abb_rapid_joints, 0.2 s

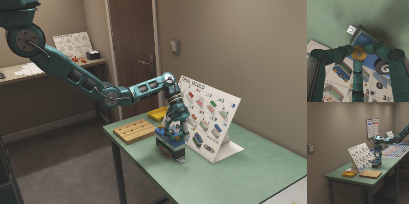R joints -1 37 59 -40 -93 -97, 582 -64 116, -1 0 -100, -8 100 0, 22, tips 0 -18 152, 18 11 153, -15 9 151. Torso joints 831. Base. Camera 17 -977 746, 41 82 -39, 88 -47 -7
MoveAbsJ [-0.6,37.1,59.1,-39.7,-92.6,-97.4], vmax, fine, tool0;
g_MoveTo 21.5;
Set_thumb [0.0,-18.2,152.0];
Set_index [18.4,10.6,152.9];
Set_middle [-15.3,8.8,151.5];
Set_torso [830.6];
Set_base [0.0,0.0,0.0];

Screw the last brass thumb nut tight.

MoveAbsJ [-0.7,37.4,58.6,-39.8,-93.4,-96.0], vmax, fine, tool0;
g_MoveTo 6.5;
Set_thumb [0.0,3.7,140.2];
Set_index [-10.2,-7.7,134.4];
Set_middle [8.7,-5.2,135.5];
